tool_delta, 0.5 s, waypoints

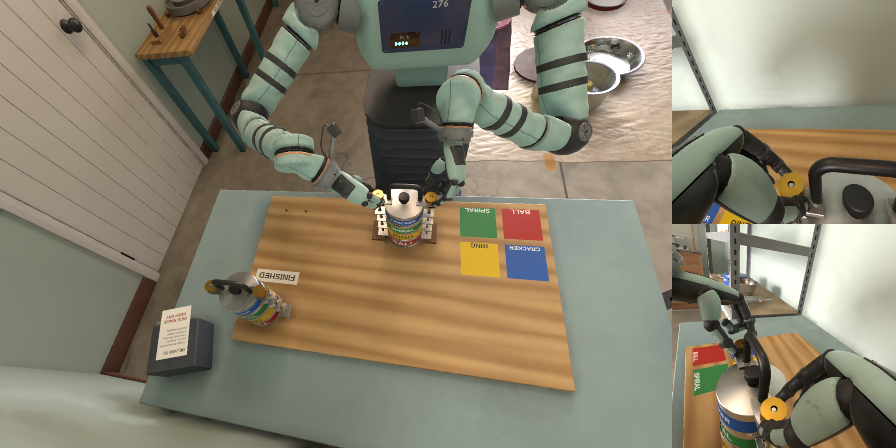R -25 591 391, 48 82 31, 53 1 -85, 11, tips 13 23 105, 13 56 105, 5 37 62. L 89 592 375, -53 82 -23, -40 0 92, 10, tips 13 -23 104, 13 -57 105, 5 -36 63. Base. Camera 775, -17 86 48, 98 19 0

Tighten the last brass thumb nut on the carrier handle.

R501498504451500571489t503526490i503477490m500500495 L499500501450499571490t502474491i504525490m500500495 B500500500
